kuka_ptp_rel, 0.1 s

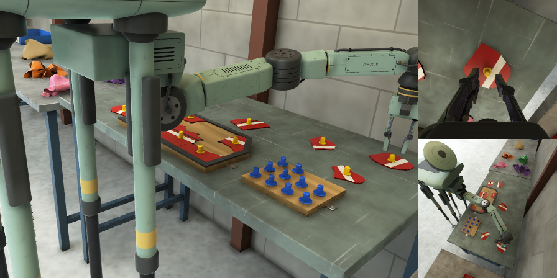R joints 10 102 96 38 -102 -96 -67, 833 -336 55, 0 1 -100, 33 -94 -1, 33. Torso joints 619. Base. Camera -257 -712 446, 63 68 -37, 75 -66 6

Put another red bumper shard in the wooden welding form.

PTP_REL {A1 -0.15, A2 -0.85, A3 0.01, A4 0.23, A5 0.47, A6 0.67, A7 0.01}
GRIP(27.5)
